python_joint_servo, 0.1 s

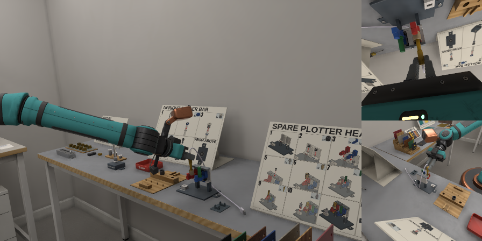R joints 18 3 109 71 32 -86, 823 -134 145, 84 25 -47, -29 96 0, 15. Camera 286 -1141 491, 45 88 -18, 88 -46 -8
arm.servo_j([0.321, 0.049, 1.895, 1.236, 0.564, -1.498])
arm.gripper.move(0.015)

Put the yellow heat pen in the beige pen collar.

arm.servo_j([0.322, 0.057, 1.913, 1.275, 0.558, -1.545])
arm.gripper.move(0.012)
